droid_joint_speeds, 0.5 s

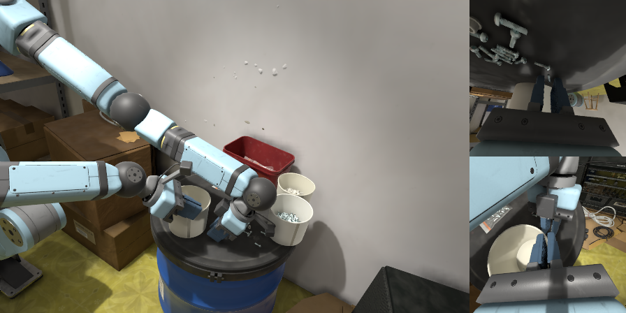R joints 67 -22 -101 43 -149 28 -123, 652 343 597, 58 58 -57, 71 -71 0, 5. L joints 56 17 -33 29 47 -110 19, 699 384 520, -50 -17 -85, 33 -95 0, 15. Torso joints 51. Camera 981 -98 1081, -40 76 -51, 85 52 10

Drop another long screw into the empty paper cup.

[0.00, 0.00, 0.00, 0.00, 0.00, 0.00, 0.00, 0.93, -0.01, 0.01, 0.00, 0.03, 0.00, -0.01, 0.01, 1.00, 0.000]
